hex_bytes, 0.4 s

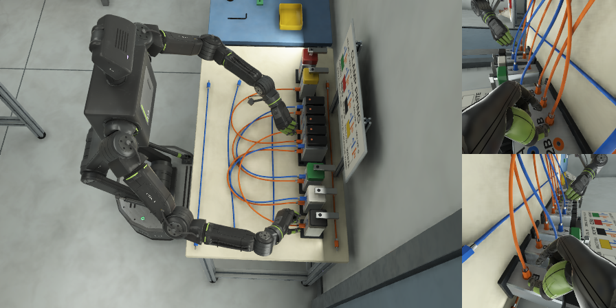R 226 1529 415, 76 65 0, -1 0 100, 14, tips 15 26 124, 15 67 125, 6 43 69, -10 41 61, -22 40 55. L 239 1530 817, 74 67 -5, 7 0 100, 15, tips 15 -26 124, 15 -67 126, 7 -44 68, -10 -41 61, -22 -40 55. Base. Camera 1607, -1 91 42, 100 1 0

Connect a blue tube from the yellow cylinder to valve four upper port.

7847C64D5A127DB9C0DAD8008008008008008008047FD80C8017FF8107FC80281479D9884DD60F7E2658D818008008008008008008018028118017FF81380B80D827800800800
